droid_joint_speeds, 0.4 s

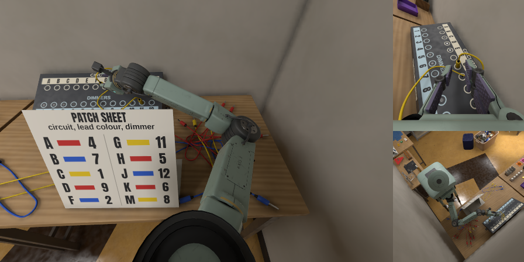R joints 31 80 -69 110 -126 50 -2, 808 340 1006, 60 72 -34, 76 -38 53, 29. Torso joints 584. Base. Head -2 47. Camera 236 -3 1313, 68 -2 -73, -4 -100 0

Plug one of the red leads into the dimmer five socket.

[0.36, 0.29, 0.05, 0.32, 0.34, -0.17, -0.86, 0.76, 0.000, 0.000, 0.000, 0.000, 0.00, 0.00]
